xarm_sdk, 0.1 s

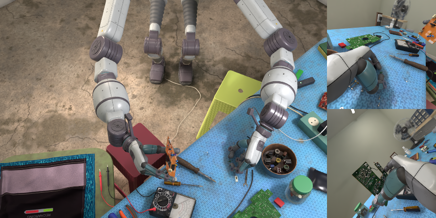R 1138 40 166, 12 99 -5, 97 -10 20, 69, tips 21 -5 154, 21 119 155, 8 49 133. L 1030 268 0, 6 -67 -74, -99 -11 1, 8, tips 25 -38 133, 26 -78 134, 9 -54 90. Camera 1746 44 1397, -56 -3 -83, -6 100 0
right.set_servo_cartesian([1137.7, 40.4, 166.0, 105.1, -78.1, 158.4])
right.set_gripper_position(494)
right.move_thumb(20.6, -5.4, 153.7)
right.move_index(21.2, 119.3, 155.0)
right.move_middle(7.6, 49.1, 133.2)
left.set_servo_cartesian([1029.9, 267.8, -0.3, 179.3, -42.1, -83.5])
left.set_gripper_position(55)
left.move_thumb(24.6, -37.9, 132.5)
left.move_index(26.3, -78.1, 134.4)
left.move_middle(8.7, -53.9, 90.3)

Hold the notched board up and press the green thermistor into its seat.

right.set_servo_cartesian([1137.9, 40.3, 165.8, 105.2, -78.2, 158.4])
right.set_gripper_position(386)
right.move_thumb(22.1, 28.0, 155.8)
right.move_index(23.3, 85.6, 156.9)
right.move_middle(7.5, 48.8, 132.4)
left.set_servo_cartesian([1030.0, 267.9, -2.8, 179.3, -42.0, -83.4])
left.set_gripper_position(65)
left.move_thumb(24.1, -38.2, 132.6)
left.move_index(26.0, -78.7, 134.9)
left.move_middle(8.7, -54.5, 91.8)
